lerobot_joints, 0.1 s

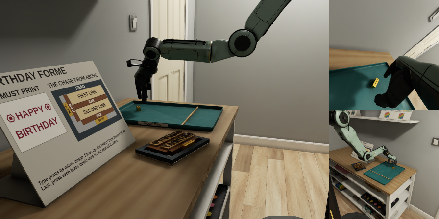R joints -20 27 65 -35 -74 64, 721 115 69, 2 -3 -100, 76 -65 4, 38, tips 19 16 149, 19 95 150, 8 52 90, -13 48 79. Torso joints 725. Base. Camera -53 1205 349, 50 -83 -24, -86 -51 0
{"j1.pos": -19.5, "j2.pos": 27.2, "j3.pos": 65.4, "j4.pos": -35.1, "j5.pos": -74.2, "j6.pos": 64.1, "grip.pos": 33, "thumb_x.pos": 19.2, "thumb_y.pos": 16.3, "thumb_z.pos": 148.8, "index_x.pos": 19.0, "index_y.pos": 95.4, "index_z.pos": 150.0, "middle_x.pos": 8.2, "middle_y.pos": 52.1, "middle_z.pos": 89.9, "ring_x.pos": -13.3, "ring_y.pos": 48.3, "ring_z.pos": 79.4, "t1.pos": 725.2, "forward.pos": 0.0, "left.pos": 0.0, "turn_left.pos": 0.0}

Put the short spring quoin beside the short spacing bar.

{"j1.pos": -18.9, "j2.pos": 29.5, "j3.pos": 61.2, "j4.pos": -36.6, "j5.pos": -73.9, "j6.pos": 68.1, "grip.pos": 33, "thumb_x.pos": 19.2, "thumb_y.pos": 16.5, "thumb_z.pos": 148.8, "index_x.pos": 19.0, "index_y.pos": 95.3, "index_z.pos": 150.0, "middle_x.pos": 8.2, "middle_y.pos": 52.1, "middle_z.pos": 89.5, "ring_x.pos": -13.3, "ring_y.pos": 48.3, "ring_z.pos": 78.6, "t1.pos": 725.1, "forward.pos": 0.0, "left.pos": -0.1, "turn_left.pos": 0.0}
